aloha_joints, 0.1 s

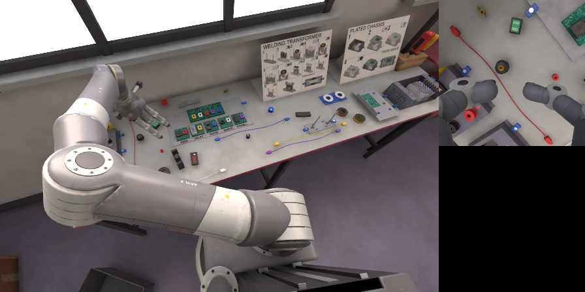R joints -84 61 -67 89 -101 -67 -34, 569 428 178, 24 5 -97, -52 -84 -17, 28, tips 0 -28 158, 30 124 157, 0 23 160, -30 124 157. Torso joints 801. Base. Camera 6 148 853, 49 -7 -87, -13 -99 0
[-1.466, 1.070, -1.173, 1.557, -1.768, -1.162, -0.589, 0.18, 0.000, -0.028, 0.158, 0.030, 0.124, 0.157, 0.000, 0.023, 0.160, -0.030, 0.124, 0.157, 0.801, 0.000, 0.000, 0.000]

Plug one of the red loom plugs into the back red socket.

[-1.466, 1.136, -1.190, 1.473, -1.794, -1.100, -0.659, 0.14, 0.000, -0.024, 0.157, 0.030, 0.124, 0.158, 0.000, 0.019, 0.159, -0.030, 0.124, 0.158, 0.801, 0.000, 0.000, 0.000]
